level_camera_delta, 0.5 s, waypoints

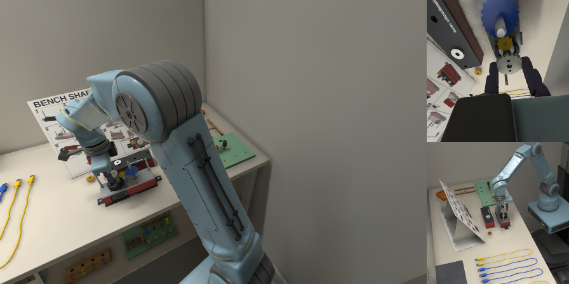R -336 441 393, 0 100 0, 44 0 -90, 36. Base. Camera 550, 0 64 77, 100 0 0

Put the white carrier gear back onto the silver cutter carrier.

R500514501500500501492 B500500500
